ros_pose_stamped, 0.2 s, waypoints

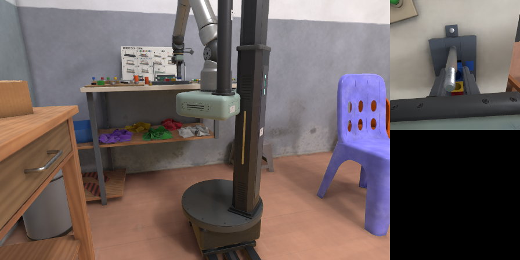R 443 -261 855, 0 0 -100, -72 69 0, 26. Base. Camera -423 909 876, 52 -81 -26, -84 -54 -1
pose: {position: {x: 0.4428, y: -0.2612, z: 0.8554}, orientation: {x: -0.391, y: 0.921, z: 0.000, w: 0.001}}
gripper: {position: 0.0264}
base: {forward: 0.0000, left: 0.0000, turn_left: 0.000}

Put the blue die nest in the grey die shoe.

pose: {position: {x: 0.4428, y: -0.2613, z: 0.8484}, orientation: {x: -0.391, y: 0.921, z: 0.003, w: 0.003}}
gripper: {position: 0.0000}
